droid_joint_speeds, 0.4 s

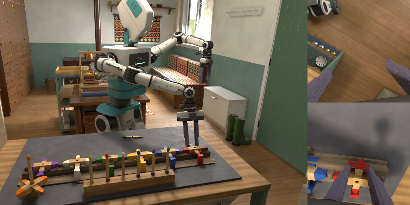R joints 86 16 -106 48 77 -69 78, 682 -232 72, 28 -23 -93, 64 77 0, 40. L joints -30 122 28 95 117 -82 19, 440 419 259, 0 0 -100, 0 100 0, 128. Torso joints 368. Base. Camera 1126 -1214 630, -55 78 -31, 81 58 3

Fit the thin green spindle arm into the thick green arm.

[0.18, 0.28, 0.04, 0.56, -0.01, -0.15, 0.04, 0.69, 0.00, 0.00, 0.00, 0.00, 0.00, 0.00, 0.00, 0.00, 0.000, 0.000, 0.000, 0.000]
